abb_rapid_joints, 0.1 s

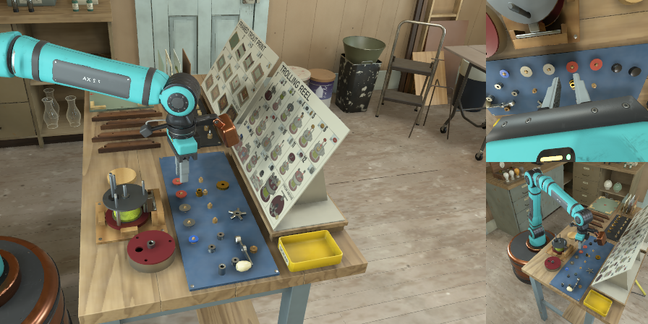R joints 39 7 93 0 80 -25, 580 -425 84, -1 0 -100, 24 97 0, 25. Camera 113 -1252 742, 53 65 -54, 80 -60 6
MoveAbsJ [39.2,7.4,93.0,-0.2,79.7,-25.5], vmax, fine, tool0;
g_MoveTo 25.1;

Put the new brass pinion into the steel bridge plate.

MoveAbsJ [37.6,11.1,91.1,0.2,77.8,-18.0], vmax, fine, tool0;
